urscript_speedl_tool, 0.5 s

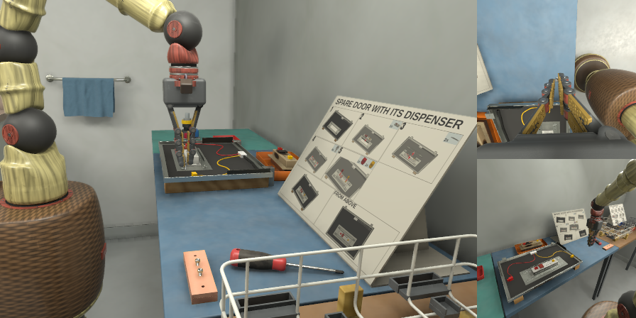R -119 205 802, 1 100 -1, -97 0 -25, 7. Camera 301, 1 25 97, 100 -2 0

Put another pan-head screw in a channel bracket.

speedl(in_tool([-0.232, -0.010, -0.029, 0.00, 0.00, 0.00]), a=5)
rq_move(255)
